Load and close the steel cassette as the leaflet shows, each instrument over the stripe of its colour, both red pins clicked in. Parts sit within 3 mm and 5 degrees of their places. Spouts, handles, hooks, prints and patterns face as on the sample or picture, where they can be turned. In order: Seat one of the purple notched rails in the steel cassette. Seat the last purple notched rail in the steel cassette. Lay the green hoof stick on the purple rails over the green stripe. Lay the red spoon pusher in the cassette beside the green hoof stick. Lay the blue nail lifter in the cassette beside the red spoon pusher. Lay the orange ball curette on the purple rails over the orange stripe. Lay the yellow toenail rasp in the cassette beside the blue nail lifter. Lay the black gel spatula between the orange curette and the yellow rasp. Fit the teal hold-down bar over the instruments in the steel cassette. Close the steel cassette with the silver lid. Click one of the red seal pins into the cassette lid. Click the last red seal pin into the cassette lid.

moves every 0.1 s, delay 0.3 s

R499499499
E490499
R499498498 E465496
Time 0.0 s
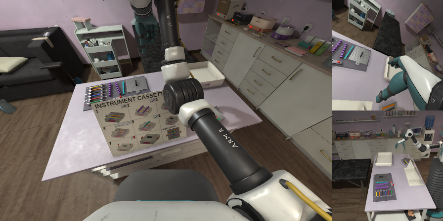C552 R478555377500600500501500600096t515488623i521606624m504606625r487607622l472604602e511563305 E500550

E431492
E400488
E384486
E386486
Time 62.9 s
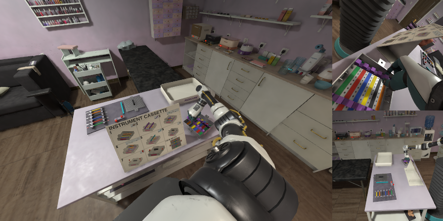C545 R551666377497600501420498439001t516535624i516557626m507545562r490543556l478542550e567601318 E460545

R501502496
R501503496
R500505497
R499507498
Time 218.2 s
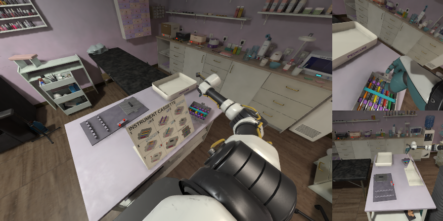C545 R571635423476596515560503580016t515525625i515568625m506543574r490540566l478539560e580593313 E460545

R508434494495499493500
R511434490495499493500
R511439486495499493500
R514446483496499492500
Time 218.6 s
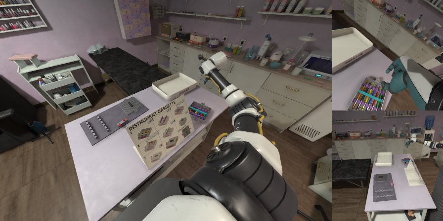C545 R574607423484598509560502580016t515525625i515568625m506543574r490540566l478539560e578584320 E460545

R512459483496499492500
R511476485497499493500
R508491489498499496500
R505498493
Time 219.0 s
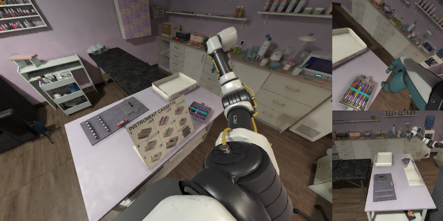C546 R580584418494600503559501581016t515525625i515568625m506543574r490540566l478539560e570578326 E460545

R502499496500500499500
hold
hold
hold
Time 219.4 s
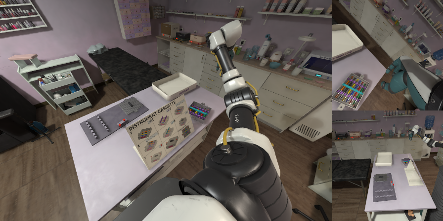C545 R583580415499600500558501582016t515525625i515568625m506543574r490540566l478539560e571576326 E460545

hold
hold
R499499498
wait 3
B500502500
B499506500
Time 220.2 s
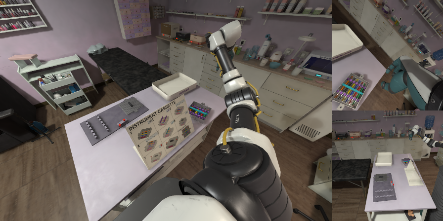C545 R583580415500600500558500581016t515525625i515568625m506543574r490540566l478539560e572576326 E460545

B497513499
B495521498
B494528498
B493534498
B491540497
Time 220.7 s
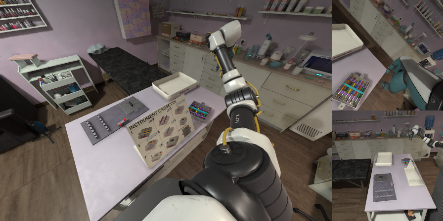C546 R583581414500600500558500581016t515525625i515568625m506543574r490540566l478539560e571576324 E460545

B490546497
R500499497 B489551497
B489556496
B488558495
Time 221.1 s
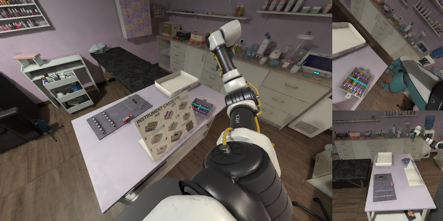C546 R583580414500600500558500581016t515525625i515568625m506543574r490540566l478539560e572576325 E460545

B487561495
B487563496
B487564496
B486564496
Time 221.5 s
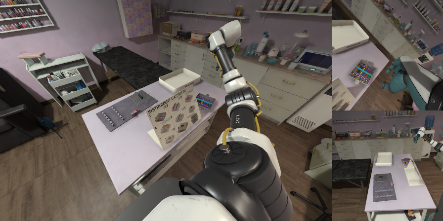C546 R583580414500600500558500581016t515525625i515568625m506543574r490540566l478539560e572576325 E460545

B486565495
B486564495
B487561496
B487559496
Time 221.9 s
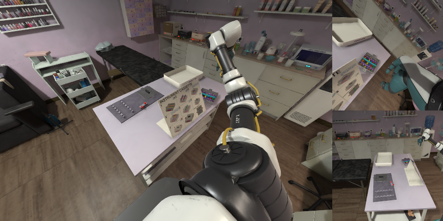C545 R583580414500600500558500581016t515525625i515568625m506543574r490540566l478539560e573576326 E460545

B489555496
B490550497
B490546497
B491540497
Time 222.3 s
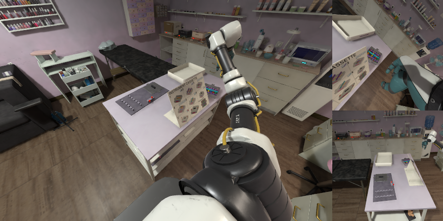C545 R584580415500600500558500581016t515525625i515568625m506543574r490540566l478539560e572576326 E460545

B493535497
B494528498
B495520499
B497513499
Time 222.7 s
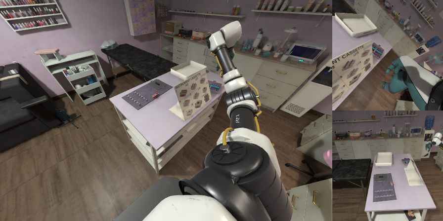C545 R584580415500600500558500581016t515525625i515568625m506543574r490540566l478539560e573576327 E460545

B499507500
B501502500
B503500500
B507501499
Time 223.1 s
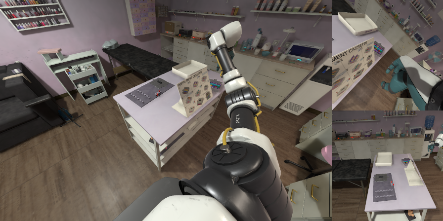C545 R584580415500600500558500581016t515525625i515568625m506543574r490540566l478539560e573576327 E460545

B510502499
B513503498
B516504498
B520504497
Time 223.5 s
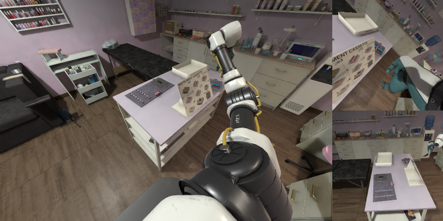C545 R583581415500600500558500581016t515525625i515568625m506543574r490540566l478539560e571576326 E460545

B523504497
B526505497
B528506497
B531506496
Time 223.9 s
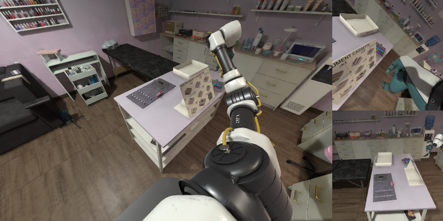C545 R583580414500600500558500581016t515525625i515568625m506543574r490540566l478539560e572576326 E460545

B533507496
B536507495
B539508495
B541508495
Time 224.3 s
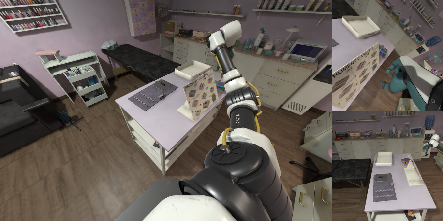C545 R583580414500600500558500581016t515525625i515568625m506543574r490540566l478539560e572576326 E460545

B542509495
B544509494
B547509494
B548509494
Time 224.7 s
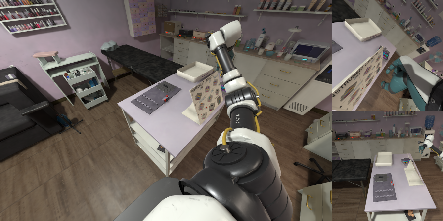C545 R583580415500600500558500581016t515525625i515568625m506543574r490540566l478539560e570576328 E460545

B549510494
B551510494
B551510494
B553511493
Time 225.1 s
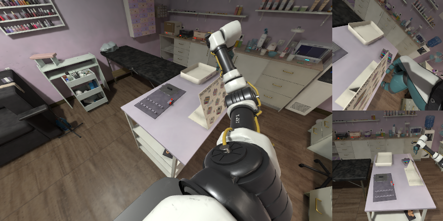C545 R583580414500600500558500581016t515525625i515568625m506543574r490540566l478539560e572576326 E460545

B554511493
B553511493
B554511493
B554510493
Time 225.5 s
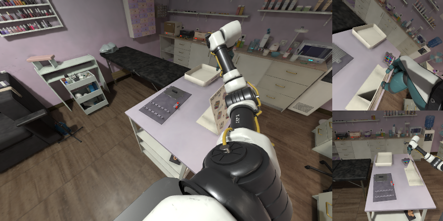C545 R583580414500600500558500581016t515525625i515568625m506543574r490540566l478539560e570576328 E460545

B554510494
B554511494
B554511493
B552510493
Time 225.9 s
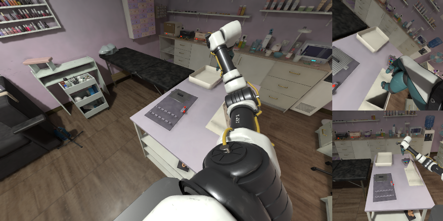C545 R583580414500600500558500581016t515525625i515568625m506543574r490540566l478539560e573576326 E460545

B552510494
B550510494
B549510494
B548510494
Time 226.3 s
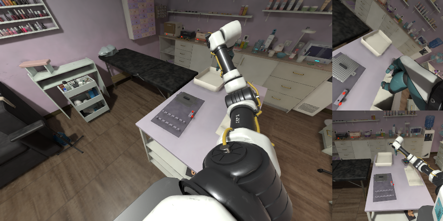C546 R583580414500600500558500581016t515525625i515568625m506543574r490540566l478539560e572576326 E460545

B546509494
B544509494
B543508494
B541508495
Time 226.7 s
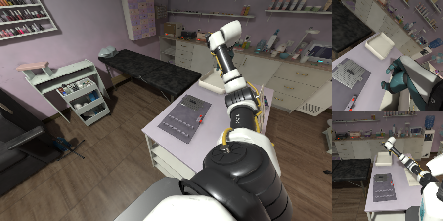C546 R583581414500600500558500581016t515525625i515568625m506543574r490540566l478539560e571576327 E460545

B538508495
B536507496
B534507496
B531506496
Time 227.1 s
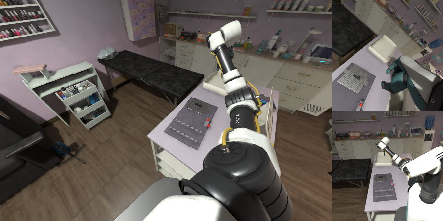C546 R583580414500600500558500581016t515525625i515568625m506543574r490540566l478539560e572576326 E460545

B528506496
B525505497
B523504497
B520504498
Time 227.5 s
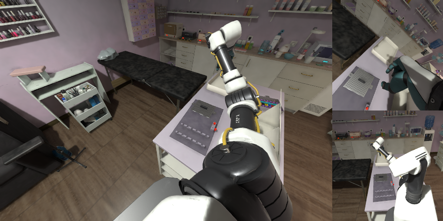C546 R583581414500600500558500581016t515525625i515568625m506543574r490540566l478539560e573576326 E460545

B516503498
B513503498
B510502498
B507502499
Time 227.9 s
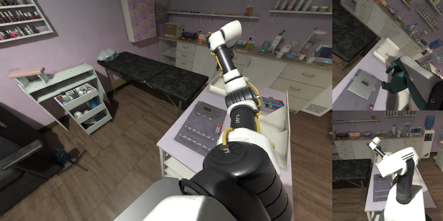C546 R584580414500600500558500581016t515525625i515568625m506543574r490540566l478539560e572576326 E460545

hold
hold
hold
hold
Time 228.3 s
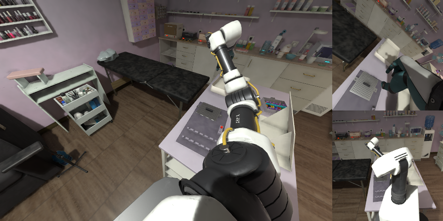C546 R584580414500600500558500581016t515525625i515568625m506543574r490540566l478539560e573576325 E460545

hold
hold
R499504503
R500513508
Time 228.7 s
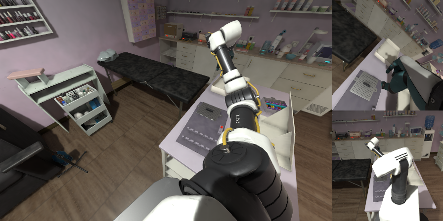C545 R583580415500600500558500581016t515525625i515568625m506543574r490540566l478539560e572576326 E460545

R502528513
R505542515499500499500
R508556512499501499500
R510563506
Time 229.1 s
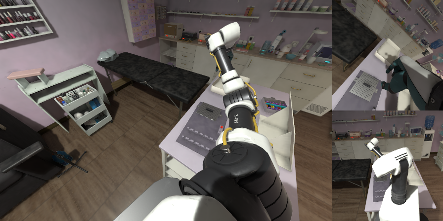C545 R584583416500600500558500582016t515525625i515568625m506543574r490540566l478539560e570577327 E460545

R512567499
R513565494
R512566491
R511565490501501500500
